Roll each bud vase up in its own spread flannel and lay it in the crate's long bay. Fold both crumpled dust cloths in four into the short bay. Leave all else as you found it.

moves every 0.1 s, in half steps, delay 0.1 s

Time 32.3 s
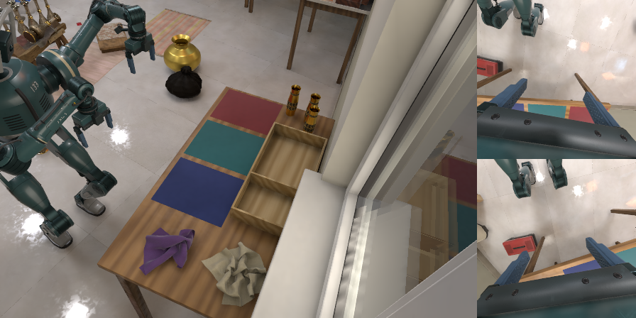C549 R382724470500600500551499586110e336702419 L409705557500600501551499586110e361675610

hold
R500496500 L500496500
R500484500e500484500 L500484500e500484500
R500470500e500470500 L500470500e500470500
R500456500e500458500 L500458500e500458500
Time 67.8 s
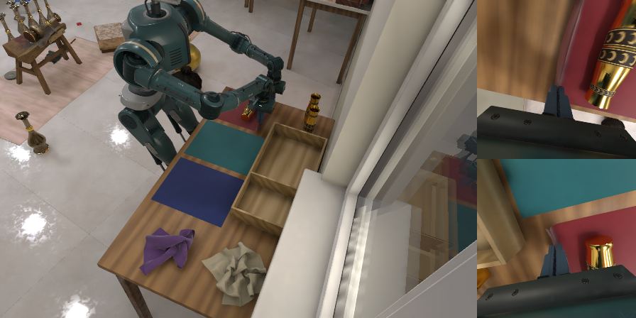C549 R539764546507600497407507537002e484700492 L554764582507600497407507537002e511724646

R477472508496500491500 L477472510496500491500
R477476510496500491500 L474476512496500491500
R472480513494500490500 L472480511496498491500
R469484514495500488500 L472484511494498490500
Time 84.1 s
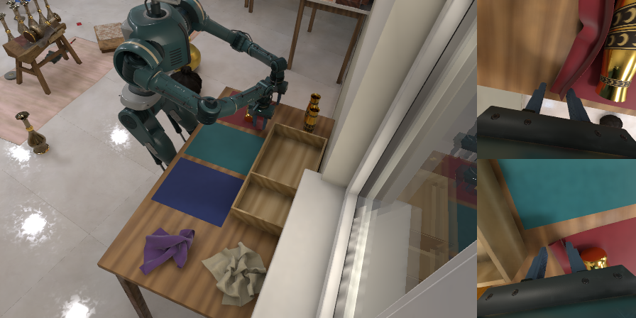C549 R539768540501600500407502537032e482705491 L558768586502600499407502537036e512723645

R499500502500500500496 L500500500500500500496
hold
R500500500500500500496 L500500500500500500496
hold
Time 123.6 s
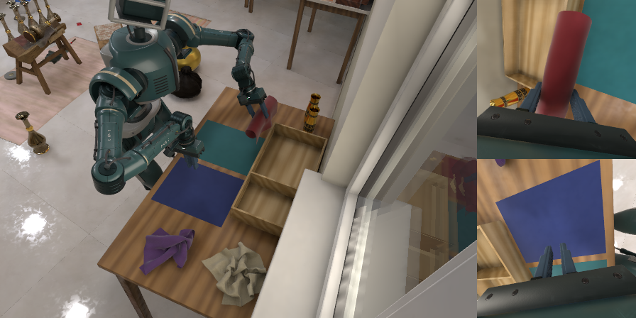C549 R470745456516598493410517541016e418690398 L537738523546586479421550536052e515699608

B501497499
hold
hold
B500499500
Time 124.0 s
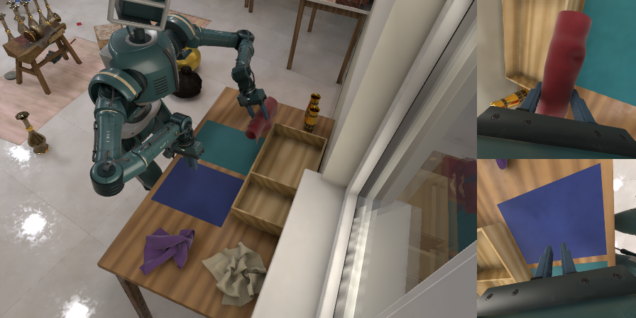C549 R470745455516598493410517541016e417690397 L537739521545586479422550536052e515699607

B500497500
B501495500
B501494499
B501493499
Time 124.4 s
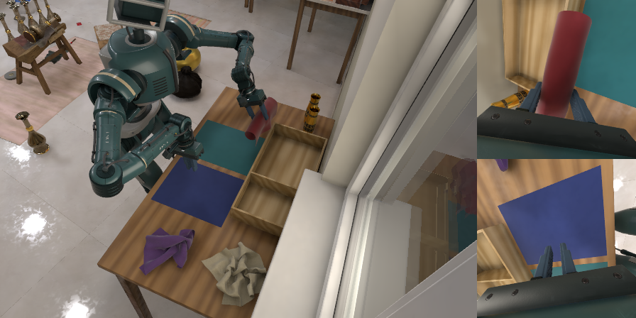C549 R470745453516598493411517541016e417690395 L537739520545586479422550536052e515699605

B502492499
B502491499
B502491498
B502490498
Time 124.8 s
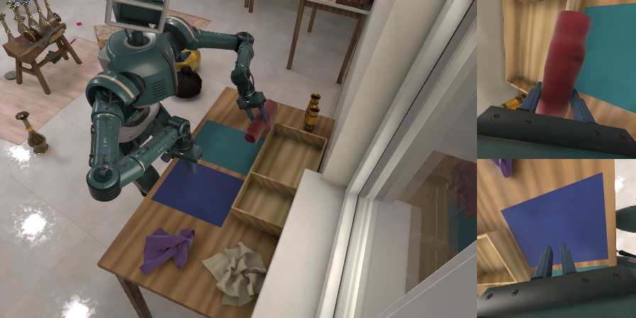C549 R469745449516598493411517541016e416690392 L536739515545587479422550537052e514699601

B502490498
B502490499
B502490499
B502490499
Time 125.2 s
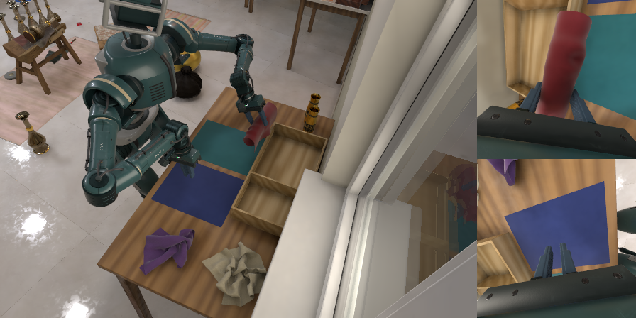C549 R468745444516598493411517542016e415690387 L535738511545586478422550537052e514699596

B502491498
B501491498
B501492499
B501493499
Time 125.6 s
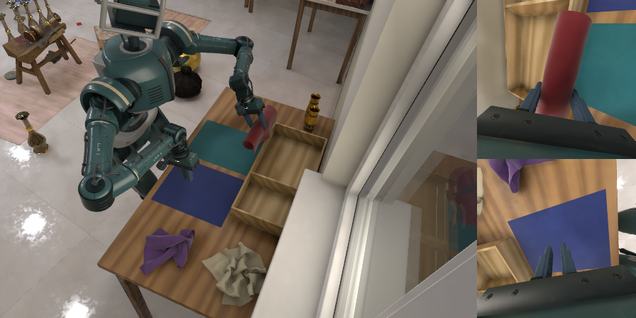C549 R466745440516598493411517542016e413690383 L535738506545586478422550537052e514699592

B501495499
B501496499
B501497500
hold
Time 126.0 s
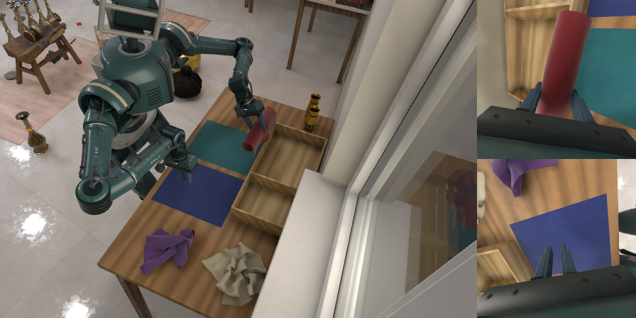C549 R466745438516598493411517542016e413690382 L534738504545586478422550538052e513699590

hold
B500498499
B501496499
B501494499
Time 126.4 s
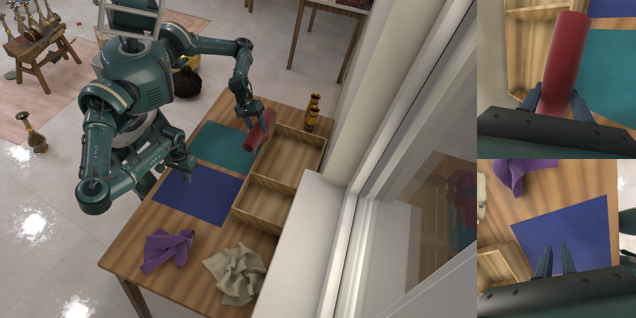C549 R466745438516598492411517542016e412690381 L534739503545586478422550538052e513699589

B502493499
B502491499
B502490499
B502490499
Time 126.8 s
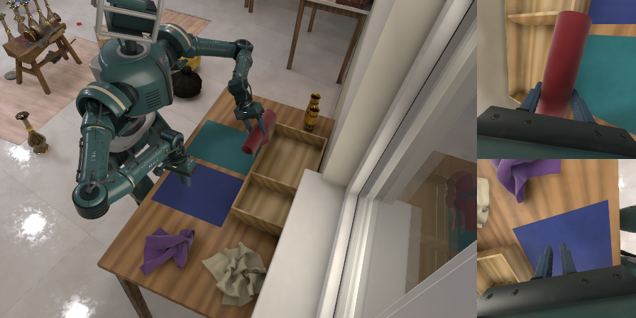C549 R465745433516598493411517543016e411690377 L534739499545587478422550538052e513699585

B502491498
B502491498
B501491499
B501491499
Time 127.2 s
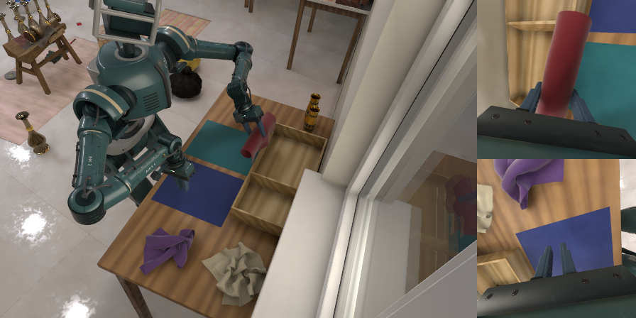C549 R464745429516598492411517543016e410690373 L533739494545587478422550538052e513699580

B501493499
B501495499
B501497499
hold
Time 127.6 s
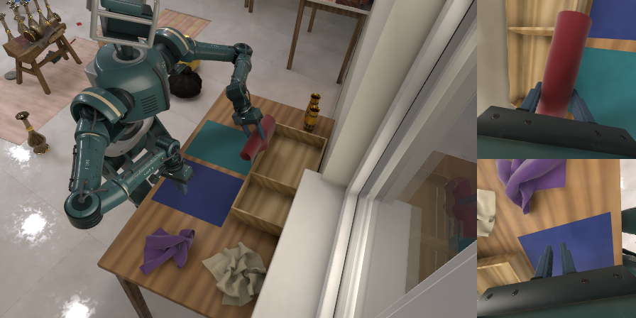C549 R463745427516598492412517543016e409690371 L532739492545587478423550538052e512699578

hold
hold
L508500500
L521502499500498500500
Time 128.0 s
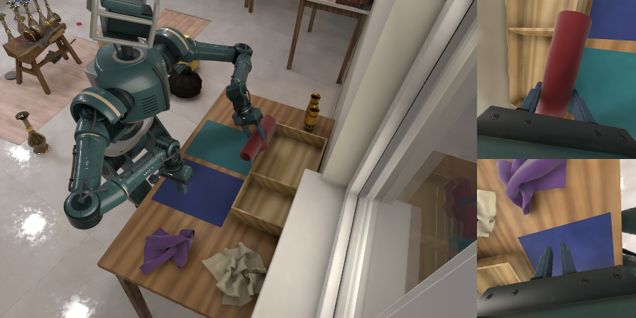C549 R463745427516598492412517543016e409690371 L533739492545586477423550539052e512699577

L541504501500494500500
L558506499500494500500
L569508498500494500500
L573510499501492498500
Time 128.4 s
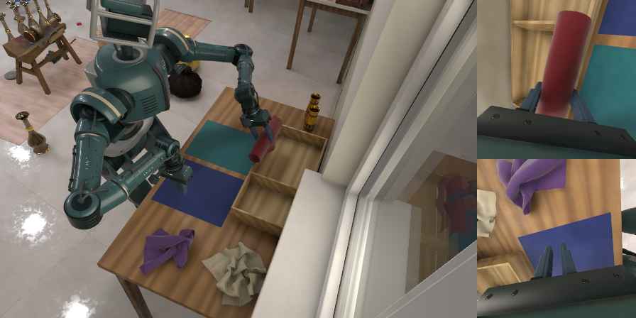C549 R463745427516598492412517543016e409690370 L544740491545587479421550535052e513700576

L571520497501492498500e505502481
L567530491e506502479
L561542488500498500500
L556550484
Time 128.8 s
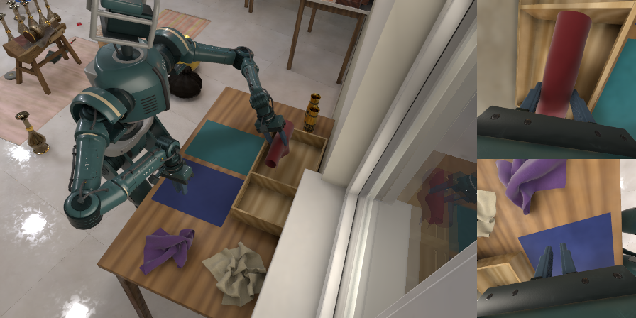C549 R463745427516598492412517543016e409690370 L557745490546587481420550533052e514700573

L552554483
L550552483
L548548482
L546540482
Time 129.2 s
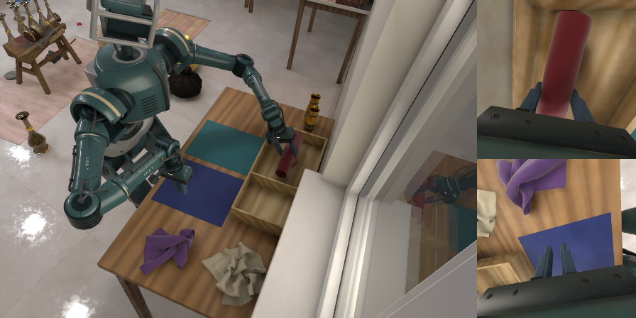C549 R463745427516598492412517543016e409690370 L570758486546587482419550532052e514706564

L545530481
L542520482
L538510483e504496462
L535504485e504492462
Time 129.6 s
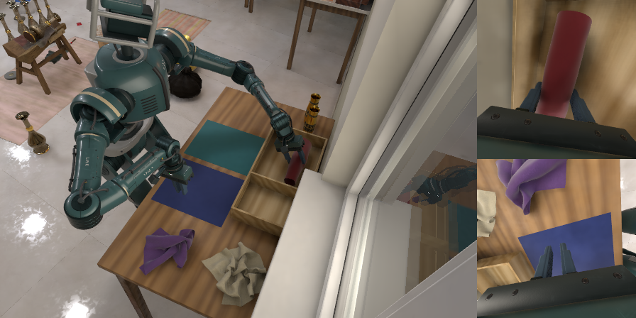C549 R463745427516598492412517543016e409690370 L580763483546587481419550532052e514707555

L533500484
L530500488
L523500492
L514498493
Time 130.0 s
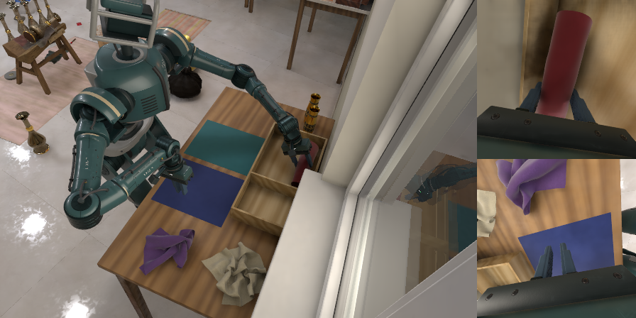C549 R463745427516598492412517543016e409690370 L586764480546587481420550532052e514706548

hold
hold
L500498500
hold
hold
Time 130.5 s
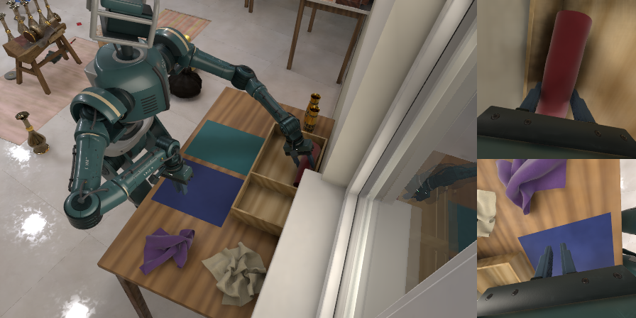C549 R463745427516598492412517543016e409690370 L587764480546587481420550532052e514706547

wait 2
L500500500501500502500
L500502500504500507500
L500502500506500510500
L500502500506500510500
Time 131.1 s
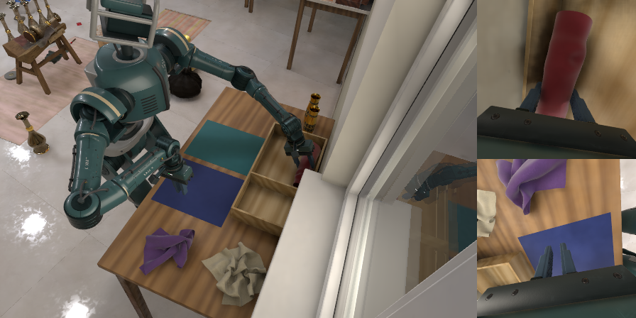C549 R463745427516598492412517543016e409690370 L587764480542589483417546533052e514705544

L498504499504500509500
L500504500502500507500
L500506500
L500508500
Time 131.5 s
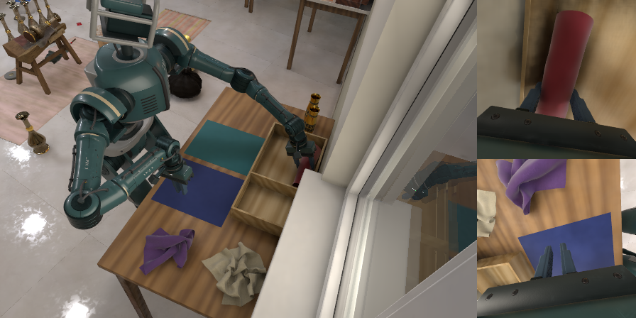C549 R463745427516598492412517543016e409690370 L587765480538591485415541534052e514705540

L498510499
L500498500
hold
hold
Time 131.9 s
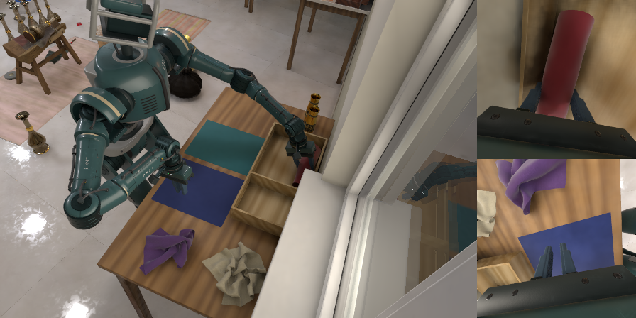C549 R463745427516598492412517543016e409690370 L587765480538591485415541534051e514705540

hold
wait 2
L498500499500500500514
L498500499500500500510
L500498500
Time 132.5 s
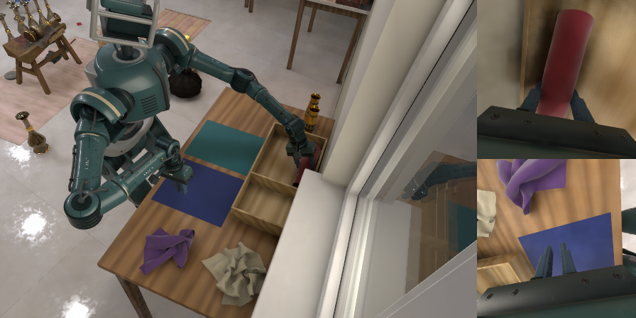C549 R463745427516598492412517543016e409690370 L587765480538591485415541534051e514705540

hold
hold
hold
hold
L498496499
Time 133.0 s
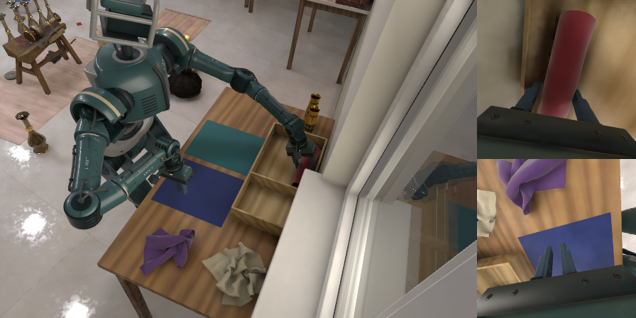C549 R463745427516598492412517543016e409690370 L587765480538591485415541534061e514705540

L496490501
L493480504
L488470507
L485464510501500498500
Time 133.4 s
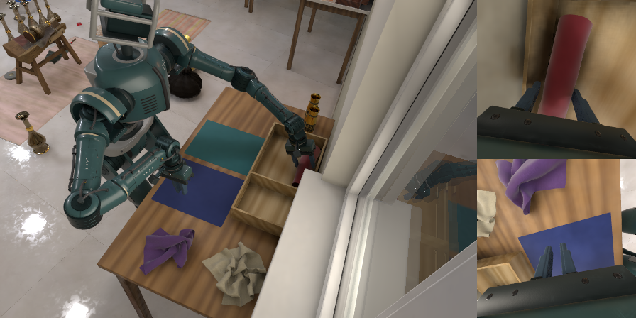C549 R463745427516598492412517543016e409690370 L586762480538591485415541534061e514704542

L484460514502504499500
L481458524505508495500
L481460530508512492500
L488474522508508494500
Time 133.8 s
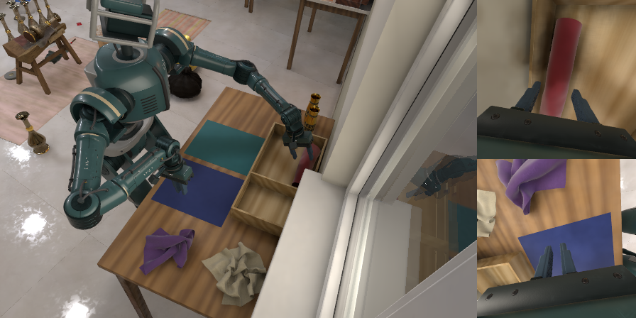C549 R463745427516598492412517543016e409690370 L582753484540590486418542539061e516702550

hold
hold
hold
L489480524506512491513
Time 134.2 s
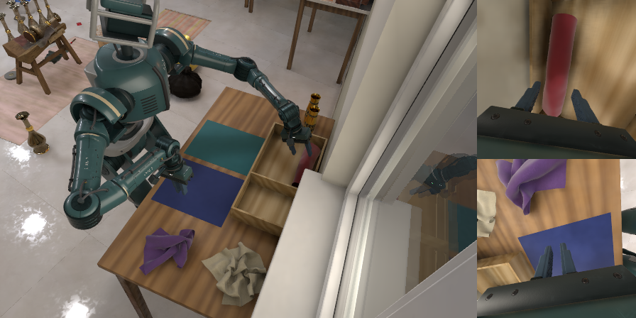C549 R463745427516598492412517543016e409690370 L581751486541590488420543542061e516701554

L481460547514522485500e501476565
L481456561517524482500
L484466560519524482500
L491478562519524482500
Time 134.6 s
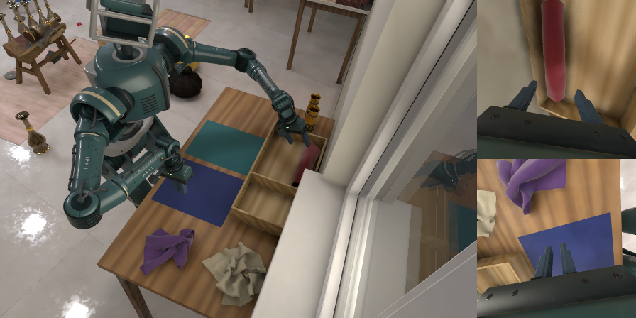C549 R463745427516598492412517543016e409690371 L577743497551586490434546560074e515696568

L495486565519524482500
L498492568519526482500
L500494568519526482500
L501494566519524482500
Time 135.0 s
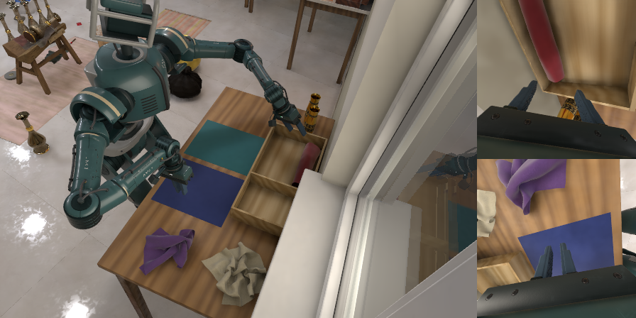C549 R463745427516598492412517543016e409690370 L576741509559580492451544575074e513695579

L501492565517524482500e473484563
L501492566517526482500
L500492568520526481500
L499494566519524482500
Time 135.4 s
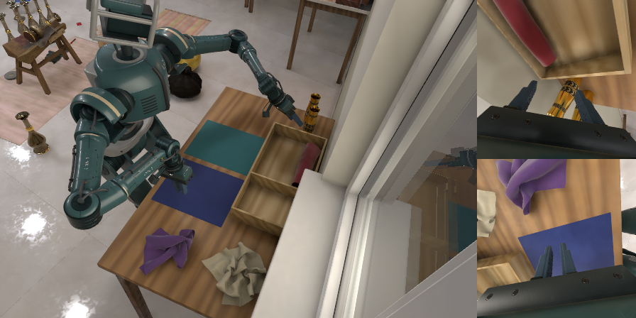C549 R463745427516598492412517543016e409690370 L576739525569572490474537589074e504692596

L499494564519524482500
L499494564517524482500
L499494564517524482500
L502494563517524482500
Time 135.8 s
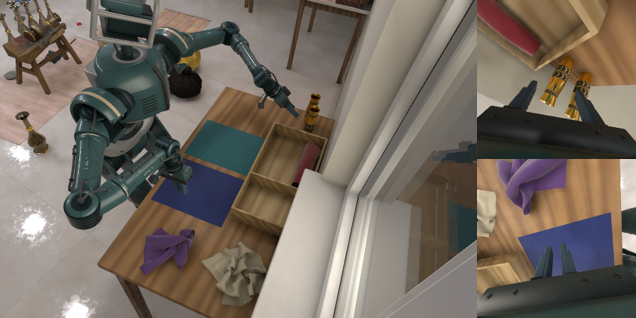C549 R463745427516598492412517543016e409690370 L575738539576564486496526596074e495690608

L504498563519524482500
L511506559517522484500
L519514551514520485500
L527524545514518487500
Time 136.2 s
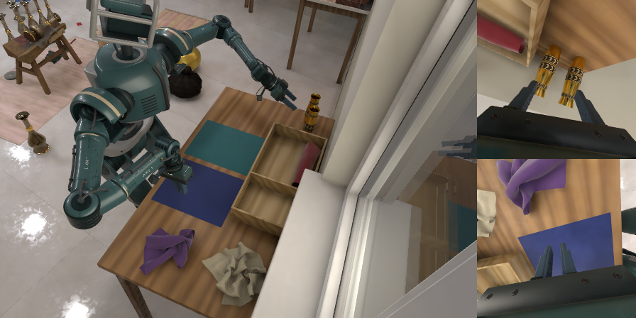C549 R463745427516598492412517543016e409690370 L577738550580557482512515598074e488688615

L533530540514518487500
L536532537511516489500
L533528532509512490500
L523520523506510493500
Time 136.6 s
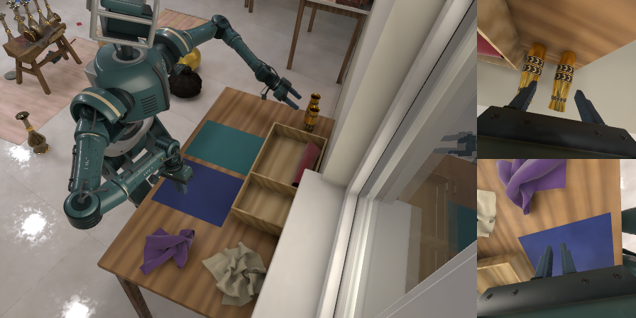C549 R463745427516598492412517543016e409690370 L585745560582551476526503596074e486689616

L513512514505506495500
L505506505
hold
hold
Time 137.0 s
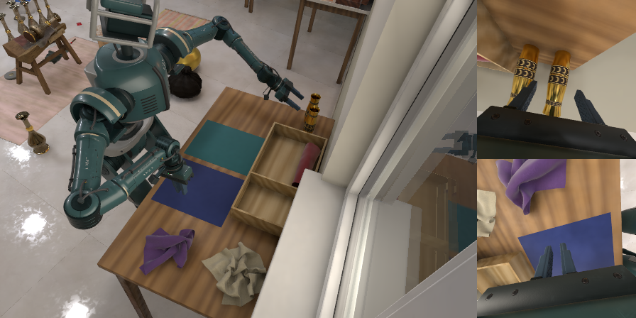C549 R463745427516598492412517543016e409690370 L586746561583550475529500596074e486690616

hold
L504502499
L511506499
L520512495
L529518491e524506480
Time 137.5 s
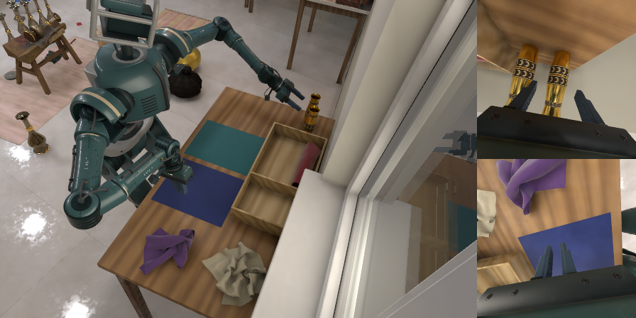C549 R463745427516598492412517543016e409690370 L588747561583550475529500596074e487690615

L534522489
L538522490498500499500
L538524490
L540522490
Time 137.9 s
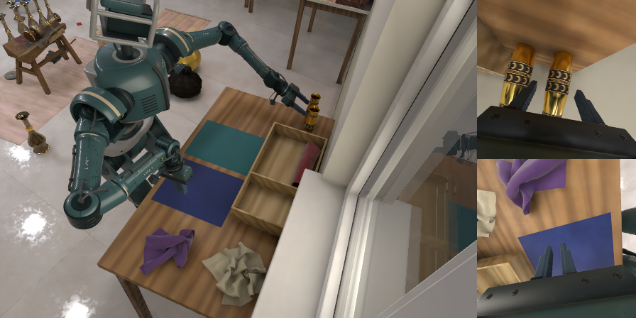C549 R463745427516598492412517543016e409690370 L597753559583550475529500596074e494694608

L536522491
L531520492
L522514494
L514508495
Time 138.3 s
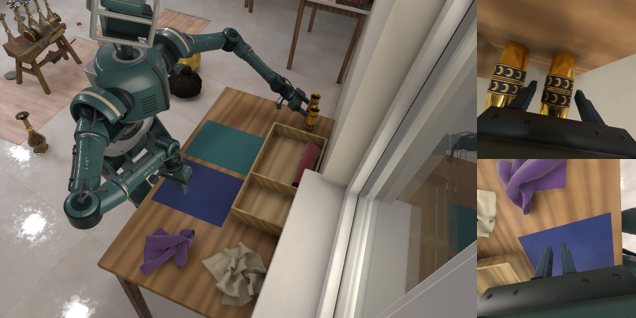C549 R463745427516598492412517543016e409690370 L604757557583550475529500596074e499697602

L506502500
hold
L500500500
hold
L500500500500500500494
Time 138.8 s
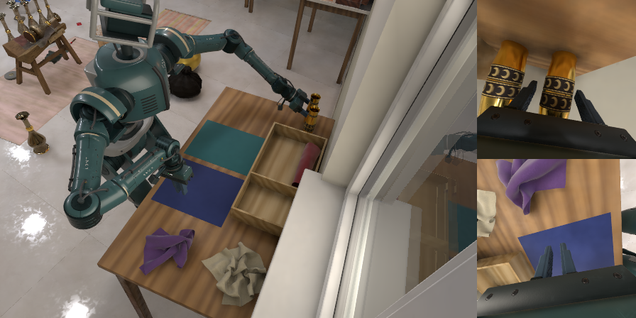C549 R463745427516598492412517543016e409690370 L604757557583550475529500596074e499697601

hold
L500500500500500500494
hold
L500500500500500500494
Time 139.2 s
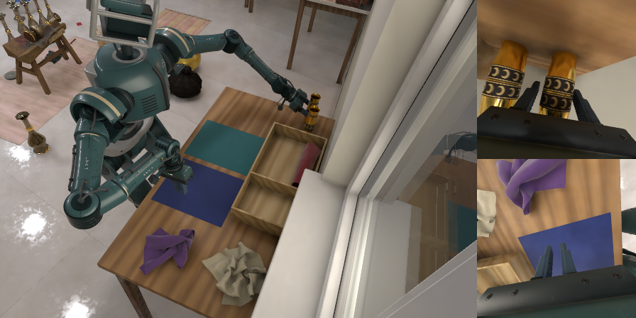C549 R463745427516598492412517543016e409690370 L604757557583550475529500596063e499697601

hold
L500500500500500500494
hold
L500500500500500500494
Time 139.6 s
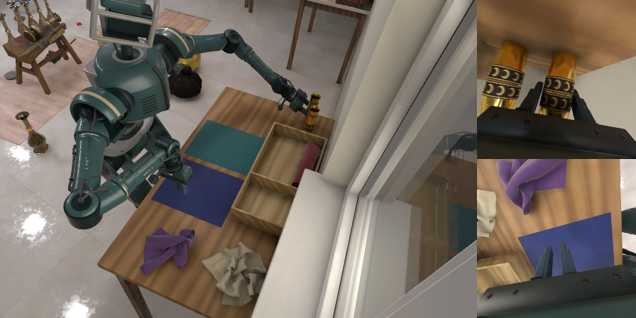C549 R463745427516598492412517543016e409690370 L604757557583550475529500596051e499697601

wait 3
L500500500500500500494
hold
hold
L496494501
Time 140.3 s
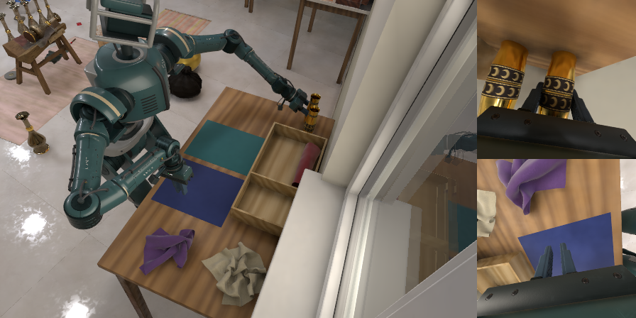C549 R463745427516598492412517543016e409690370 L605757557583550475529500596048e499697601

L491488504
L483476510499500502500
L472468513499498504500
L457458520496494505500
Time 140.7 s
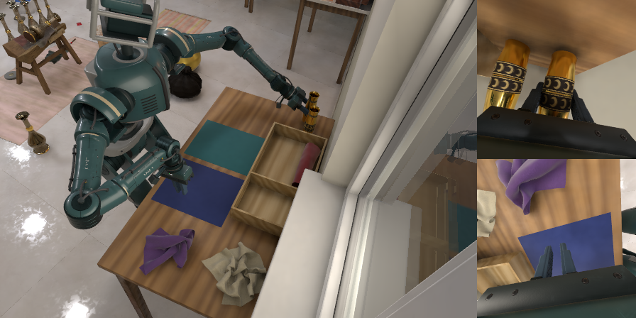C549 R463745427516598492412517543016e409690370 L601753559582551475528501596048e497694605

L444458524495492511500
L434460530494488515500
L428464530491486516500
L424466529490486520500
